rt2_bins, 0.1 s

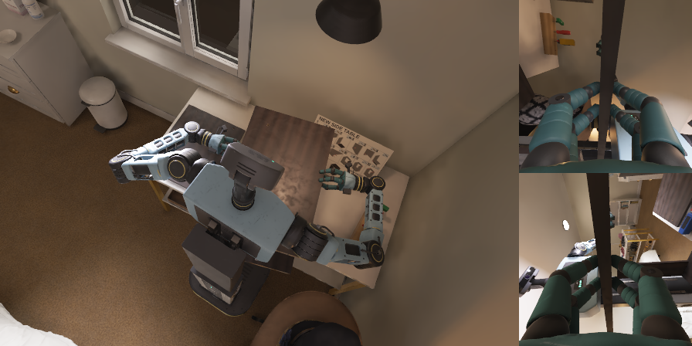R 394 -172 1218, -40 92 0, -5 -2 -100, 7, tips 18 -12 130, 19 11 130, -19 13 131, -19 -10 130. L 304 155 1218, 13 -99 0, 6 1 100, 7, tips 18 12 130, 19 -11 130, -19 -13 131, -19 10 130. Base. Camera -241 -153 2448, 38 15 -91, 52 -85 8

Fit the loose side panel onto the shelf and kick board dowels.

0 128 128 128 128 128 128 255 128 128 128 128 128 128 128 128 128 128 128 128 128 128 128 128 128 128 255 128 128 128 128 128 128 128 128 128 128 128 128 131 124 128
